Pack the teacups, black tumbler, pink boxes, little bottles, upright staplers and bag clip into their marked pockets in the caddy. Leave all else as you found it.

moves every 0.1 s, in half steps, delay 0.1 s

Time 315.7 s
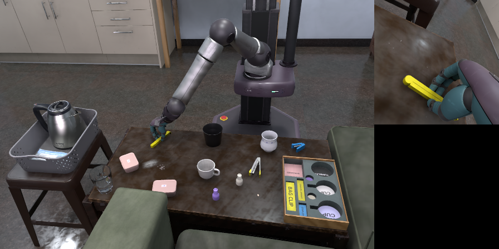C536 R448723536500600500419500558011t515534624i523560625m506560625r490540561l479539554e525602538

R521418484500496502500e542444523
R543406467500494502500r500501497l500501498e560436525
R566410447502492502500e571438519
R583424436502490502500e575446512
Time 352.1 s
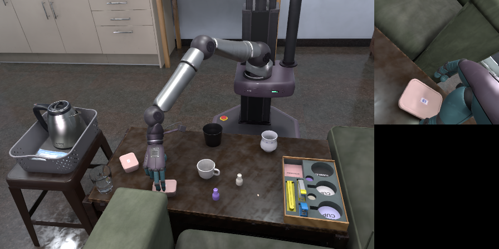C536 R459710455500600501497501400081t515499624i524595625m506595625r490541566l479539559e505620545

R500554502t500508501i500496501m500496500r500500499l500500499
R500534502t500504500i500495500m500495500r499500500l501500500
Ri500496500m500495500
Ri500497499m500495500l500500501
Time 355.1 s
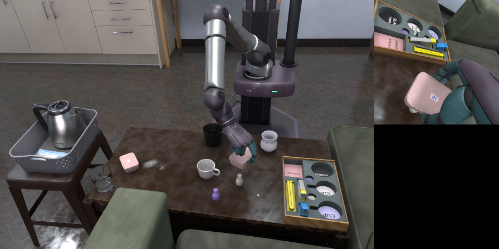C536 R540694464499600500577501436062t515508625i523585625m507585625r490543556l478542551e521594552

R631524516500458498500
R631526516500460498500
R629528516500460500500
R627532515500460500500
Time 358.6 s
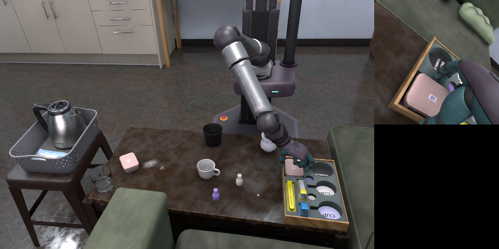C536 R585716468499600499598500479078t515500624i524593625m507593625r490541564l478540557e528607532

R478454494500508500500t500511500i500488500m500488500r500499503l501499503
R449448486500518500500t500512500r500499502
R418452476500528500500t500511500i500488500m500488500
R394460468500536498500t500510500i500488500m500488500
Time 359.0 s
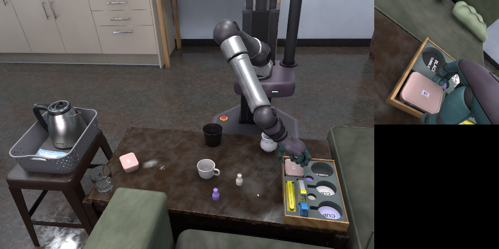C536 R580709467499600499596500473058t515510625i524582625m507583625r490540566l479539560e528603535

R382468465500542498500t500510500i500488500m500488500
R376476463500544500500t500509500i500495500m500494500
R374480463500546500500t500501500i500499500
R374486463500546500500t500503499i500496499m499496499r500500499l500500499
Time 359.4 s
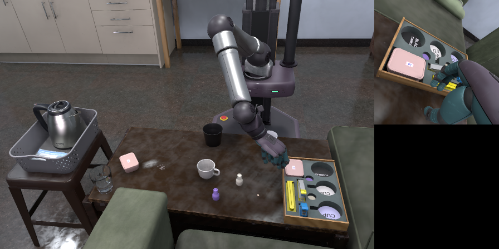C536 R560703460500600499586500449036t515521625i524571625m507572626r490540566l479539560e523600542

R374488463500546500500t500504500i500497500m500497500r499500500l500501500
R374492463500546500500t500506499m500497499r500500499l500500499
R374494463500544500500t500502500m500501500r500500501l500500501
R374498463500544500500m500501500
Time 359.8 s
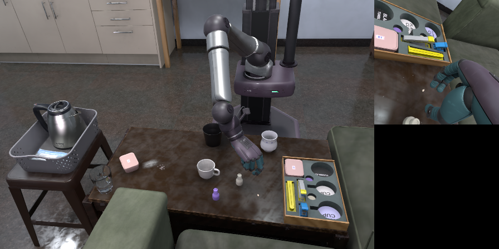C536 R538702453500600500569500427029t515525624i524569625m506569625r490540566l479539559e520601545

R374502463500544500500
R376508463500544500500
R394516468500536500500
R420524476500524500500l500500499
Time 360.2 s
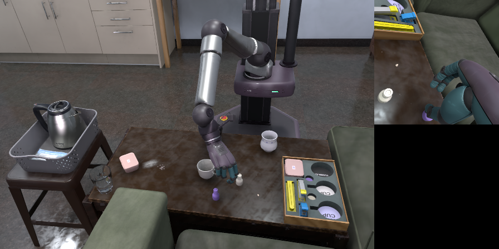C536 R513703446500600500545500411030t515524624i524569625m506570625r490540567l478539560e516607543

R451524486500512502500
R476514494
hold
hold
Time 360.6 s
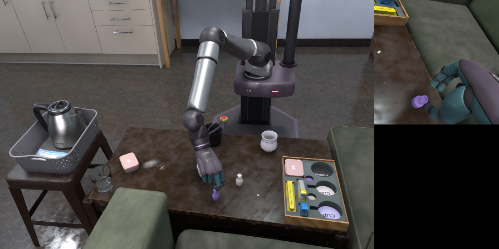C536 R507706444500600500540500408030t515524624i524569625m506570625r490540567l478539559e515610541

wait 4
R502498500
hold
hold
R500524500
R500550502500502498500t500504500i500495500m500495500
R502564502
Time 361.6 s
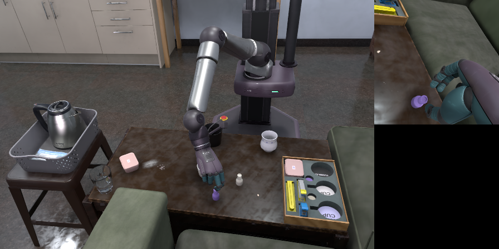C536 R507707444500600500540500408030t515524624i524569625m506570625r490540567l478539559e515611541

R500556502i500494500m500495500
R500534500t500504500i500494500m500495500
Ri500494500m500495500
Rt499503500i500494500m500495500
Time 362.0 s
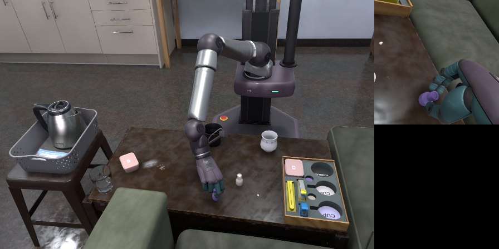C536 R507717444501600500539500408018t516529624i524561626m506563625r490540567l478539559e512617539

Rt499503500m500495500
Rt500504500i500497500m500495500
Rt501503499i499498499m500499499r500500499
R502500502t501507498i499496498m500498498r500500497l501501498
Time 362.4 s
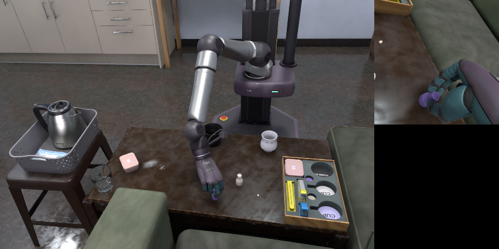C536 R507717444501600500539500408012t515531625i524557626m507558626r490540567l478539559e512617539

R502496502i499496498
R504480502t501507498r500500497l501501497
R512460503500496500500t501508498i499495499m499497499r500500497
R538446505498488500500r500500497l500500498
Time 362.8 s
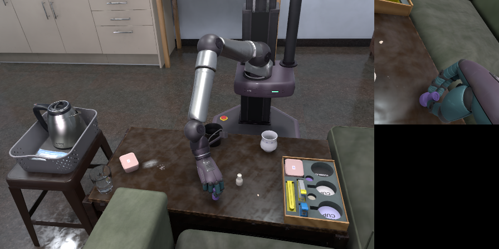C536 R507716444501600500539500408011t515532624i524557625m507558625r490540563l479540557e513615539

R568442507498478500500r500500497l500500498
R597448511500468500500t501508498i499494498m500496499r500500497l500500498e530456504
R613454514500460500500t502509498l500501498
R623462515500456500500r500501497l500501498
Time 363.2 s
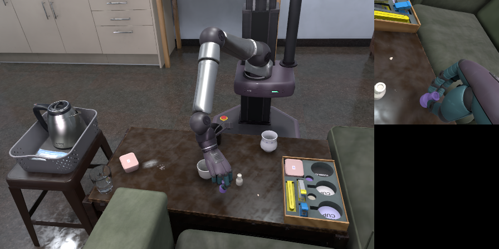C536 R519707445500600500552500414010t515532624i524556626m506558625r490540560l479540554e517608541

R627466515500456500500l500501498
R627472515500456500500t501510497l500501498
R629474516500456500500r500501499
R627478515500456500500i498494498m500496498
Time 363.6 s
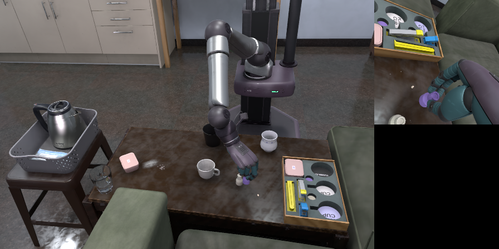C536 R539701447500600500570500429010t515532624i524556626m506558625r490541557l478541552e521604540

R629482516500454500500
R629486516502454500500t502510497r499501499
R629490516502456500500i499493498
R629496516500456500500r499501499
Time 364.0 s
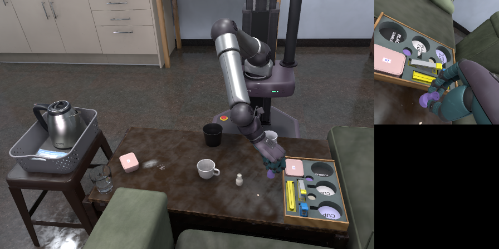C536 R561698450500600500587500451010t514533624i524557626m506557625r490542557l478542551e527603536

R627502515500456498500
R623514515500458498500
R613526514500462498500
R585538512500472500500
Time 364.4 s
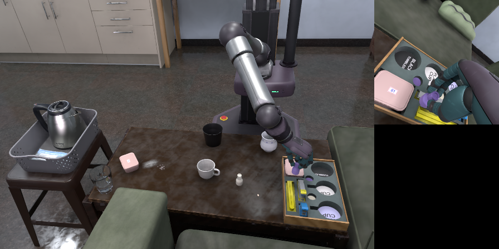C536 R587699453500600501598500479009t515533624i524556626m506557625r489543556l478542551e536606528

R554540508500484500500
R524528504
hold
R502502502
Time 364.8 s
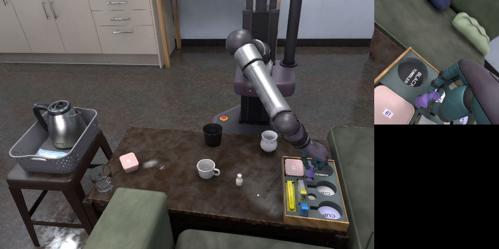C536 R596705454500600501599500489009t515533624i524556626m506557625r489543556l478542551e539610524

hold
hold
Rt503511497i498493497
R498500500
R496504500504500496500
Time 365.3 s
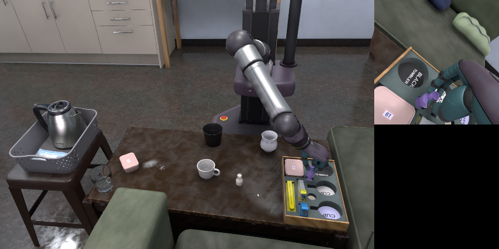C536 R596706454500600501599500489009t515533624i524556626m506557625r489543556l478542551e539610524

R496512498508500497500
R496522500508500497500
R498526500
R498524502
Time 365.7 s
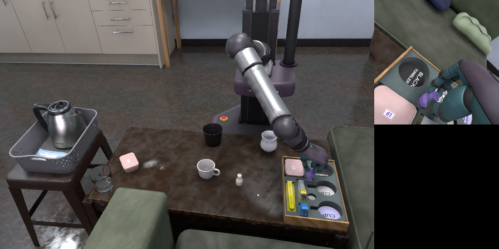C536 R596709454502600505599499489009t515533624i524556626m506557625r489543556l478542551e538614522

R500518500t501507498i499496498m500498499
Rt500501500i500499500m500499500
R500506502t500498500i500502500m500502500
Rt500496500i500504500m500504500
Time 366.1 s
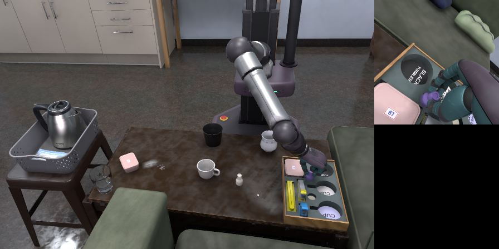C536 R596712454502600505599499489010t515532624i524557626m506558625r489543556l478542551e538615521

Rt500493500i500511500m500509500r500499501l500499501
Rt500493500i500511500m500508500r501497503l500500503
Rt500498500i500507500r500498506l501498505
Ri499501500l501499503
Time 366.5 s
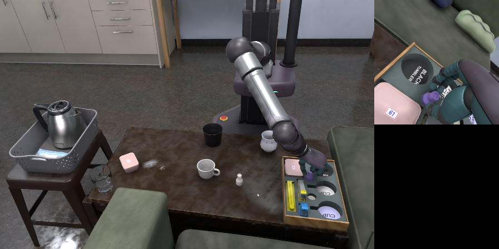C536 R596712454502600505599499489026t515525624i524566626m506565625r490541557l478541552e538616521

R500490500r500500503l501498505
R500472500r500500502
R490454503500498500500t500491500i500509499m500510500r500500502
R469450508500496500500t500479500i500522499m500522500r500500502l500500502
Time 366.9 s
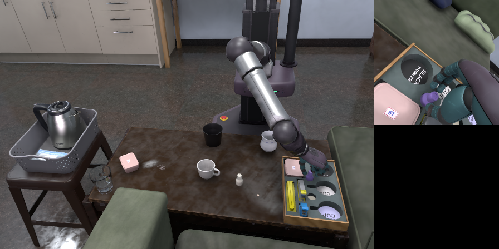C536 R596711454502600505599499489026t515526624i523567626m506567625r490540563l479539558e538615521

R443454514500494500500t500472500i500528500m500526501r500500502
R414462520498490500500m500520500r500500502
R394470524498486500500
R382476525498484500500
